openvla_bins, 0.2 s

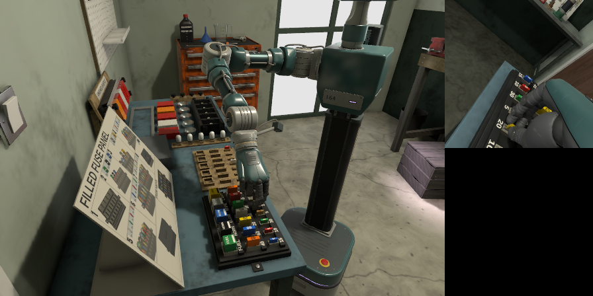R 93 138 750, 1 90 44, 23 42 -88, 0, tips 15 40 125, 25 54 126, 7 55 125, -10 42 56, -22 42 51. Camera 556, 0 -86 -51

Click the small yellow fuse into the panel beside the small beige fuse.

128 132 130 128 128 128 0 128 128 128 128 128 128 128 128 128 128 128 128 128 128 128
